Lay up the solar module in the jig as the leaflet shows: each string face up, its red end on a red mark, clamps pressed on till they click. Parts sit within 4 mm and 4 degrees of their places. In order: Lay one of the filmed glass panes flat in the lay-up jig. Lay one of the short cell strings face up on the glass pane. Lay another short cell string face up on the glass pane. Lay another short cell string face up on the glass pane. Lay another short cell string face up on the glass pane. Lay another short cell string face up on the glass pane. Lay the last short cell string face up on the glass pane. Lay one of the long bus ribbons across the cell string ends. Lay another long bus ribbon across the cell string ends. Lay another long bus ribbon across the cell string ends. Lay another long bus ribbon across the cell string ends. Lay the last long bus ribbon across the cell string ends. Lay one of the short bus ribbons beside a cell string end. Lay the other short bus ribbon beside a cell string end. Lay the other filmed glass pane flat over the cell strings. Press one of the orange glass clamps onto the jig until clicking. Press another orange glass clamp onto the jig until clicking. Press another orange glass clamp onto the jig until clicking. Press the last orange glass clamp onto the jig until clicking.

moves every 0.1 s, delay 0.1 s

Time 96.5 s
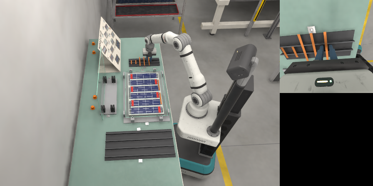C552 R518827590500600501600500505018e564722524

hold
hold
hold
hold
R500499500500500500497
hold
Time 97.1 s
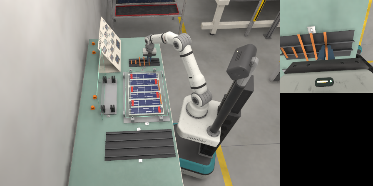C552 R518827590500600501600500505007e565722524

hold
hold
R500494498
R499487495
R496476486
R493471477
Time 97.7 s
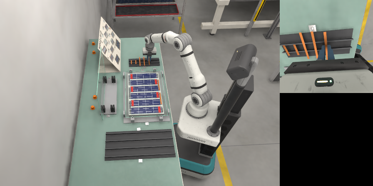C552 R517822588500600501600500505007e566719521

R490476464
R487486455
R484494449
R484498446499500500500
R484500445
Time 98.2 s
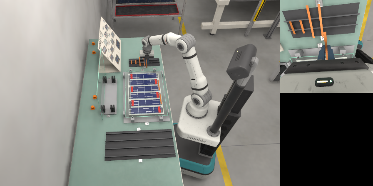C552 R510815564500600501600500505007e567711506

R484500445
R484500445
R484500446
R484501446
R484500445
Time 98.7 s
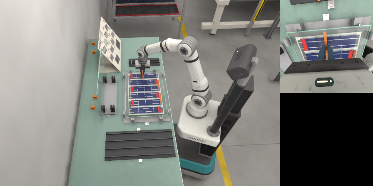C552 R501815536500600501600500505007e567706493

R484500445
R484500445
R484501445
R483500445
R484500445
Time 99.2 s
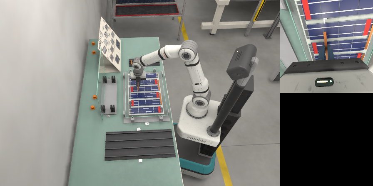C552 R493815507500600501600500505007e566705482

R484500446
R484500446
R484500446
R484500446
R485501450
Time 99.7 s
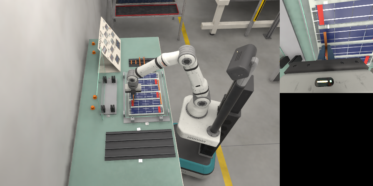C552 R484815478500600501600500505007e561706472

R488501462
R492500475
R497500488
R499500496
hold
